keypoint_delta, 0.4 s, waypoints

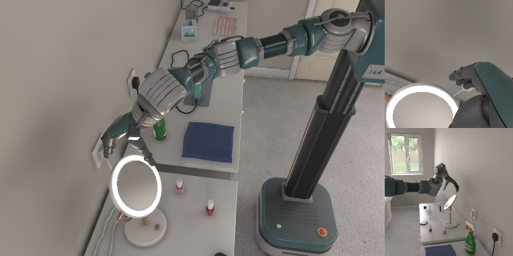R -151 576 464, 5 99 -11, -95 8 30, 96, tips 15 -12 123, 21 106 124, 4 106 126, -12 106 122, -28 103 103. Camera 932, 0 71 70, 100 0 0

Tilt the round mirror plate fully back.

R562464489457526544449473498t500500500i500499500m500500500r500500500l500501499
